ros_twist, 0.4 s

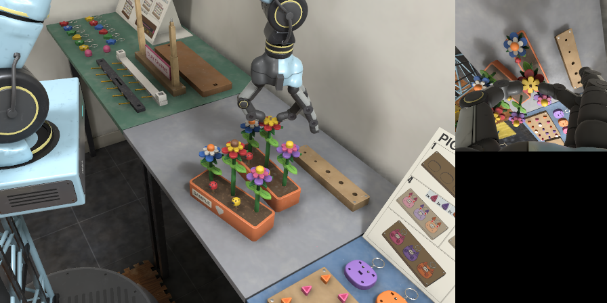R 605 71 200, 0 2 -100, 97 -23 -1, 26, tips 0 -27 158, 30 100 174, 0 23 160, -30 100 173. Camera 276 -736 794, 21 75 -63, 97 -25 2

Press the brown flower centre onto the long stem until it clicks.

twist: {linear: {x: 0.000, y: 0.004, z: 0.024}, angular: {x: 0.00, y: 0.00, z: 0.00}}
gripper: {position: 0.034}
thumb: {thumb_x: 0.000, thumb_y: -0.006, thumb_z: 0.000}
index: {index_x: 0.000, index_y: 0.041, index_z: -0.026}
middle: {middle_x: 0.000, middle_y: 0.009, middle_z: 0.000}
ring: {ring_x: 0.000, ring_y: 0.041, ring_z: -0.025}
